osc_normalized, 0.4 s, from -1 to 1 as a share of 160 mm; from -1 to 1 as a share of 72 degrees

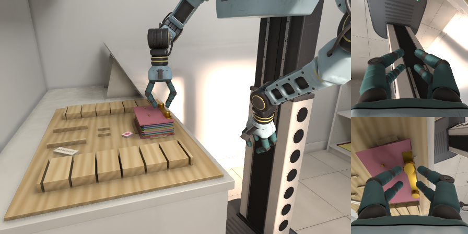R 328 -144 885, 3 6 -100, -92 38 -1, 31, tips 19 -23 131, 19 24 131, -19 22 131, -19 -22 131. L 74 86 760, -31 -35 -88, 22 -93 29, 19, tips 19 18 131, 19 -18 131, -19 -18 131, -19 18 131. Base. Camera 666 633 1140, -43 -84 -34, -89 46 -2

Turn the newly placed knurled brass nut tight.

[-0.088, -0.020, -0.003, -0.002, -0.002, 0.679, 0.45, 0.000, 0.000, 0.000, 0.000, 0.000, 0.000, 0.000, 0.008, -0.001, 0.000, 0.000, 0.000, 0.000, 0.000, 0.000, 0.000, 0.000, 0.000, 0.64, 0.000, 0.000, 0.000, 0.000, 0.000, 0.000, 0.000, 0.000, 0.000, 0.000, 0.000, 0.000, 0.000, 0.000, 0.000]
